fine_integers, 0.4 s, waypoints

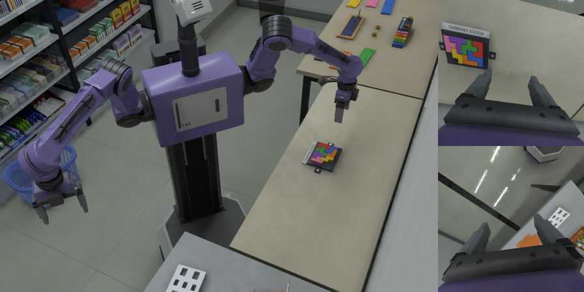R 471 -496 296, 0 0 -100, 0 100 0, 94. L 232 524 121, 0 0 -100, -67 74 0, 79. Base. Camera 1346 -319 1233, -70 21 -69, 34 94 -6
47116,-49580,29566,6,-31415,-2,9400,23243,52392,12129,-11268,29285,-53,7851,0,0,0

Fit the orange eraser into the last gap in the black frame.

47117,-49631,29545,5,-31416,1,9400,22957,52594,12171,-11250,29315,-59,7851,-61,-1,-7
